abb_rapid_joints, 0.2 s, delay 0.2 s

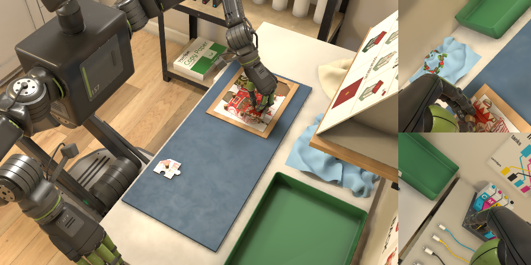R joints 81 79 -43 99 -97 93 -163, 441 -449 227, 0 0 -100, 100 0 0, 96, tips 15 -12 123, 21 106 124, 4 106 125, -13 107 122, -28 104 102. L joints 119 55 -120 113 73 -51 52, 508 212 75, 2 -1 -100, -97 24 -2, 5, tips 15 -36 124, 24 -55 126, 6 -56 125, -10 -41 63, -21 -40 57. Torso joints 280. Base. Camera 792 -642 1010, -32 55 -77, 86 50 0
T_ROB_R: MoveAbsJ [80.9,79.1,-42.7,99.3,-97.4,93.0,-163.3], vmax, fine, tool0;
T_ROB_R: g_MoveTo 96.0;
T_ROB_R: Set_thumb [15.0,-12.0,123.1];
T_ROB_R: Set_index [21.1,105.6,124.2];
T_ROB_R: Set_middle [4.0,106.2,125.3];
T_ROB_R: Set_ring [-12.5,106.7,121.6];
T_ROB_R: Set_little [-28.1,104.4,102.2];
T_ROB_L: MoveAbsJ [118.8,55.3,-120.2,113.3,72.9,-51.0,52.2], vmax, fine, tool0;
T_ROB_L: g_MoveTo 4.9;
T_ROB_L: Set_thumb [14.7,-35.5,124.3];
T_ROB_L: Set_index [24.4,-55.3,125.5];
T_ROB_L: Set_middle [6.2,-55.5,125.1];
T_ROB_L: Set_ring [-9.9,-40.6,63.0];
T_ROB_L: Set_little [-21.3,-39.5,56.8];
Set_torso [280.0];
Set_base [0.0,0.0,0.0];

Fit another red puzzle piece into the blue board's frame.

T_ROB_R: MoveAbsJ [81.1,78.9,-42.7,99.2,-97.5,93.2,-163.4], vmax, fine, tool0;
T_ROB_L: MoveAbsJ [122.1,57.6,-123.0,117.0,66.4,-61.3,70.9], vmax, fine, tool0;
T_ROB_L: g_MoveTo 0.0;
T_ROB_L: Set_thumb [14.8,-38.6,123.7];
T_ROB_L: Set_index [23.9,-53.2,124.8];
T_ROB_L: Set_middle [6.2,-54.4,124.7];
T_ROB_L: Set_ring [-9.9,-40.7,63.8];
T_ROB_L: Set_little [-20.7,-39.5,57.1];
Set_torso [278.8];
Set_base [0.0,-0.1,0.0];
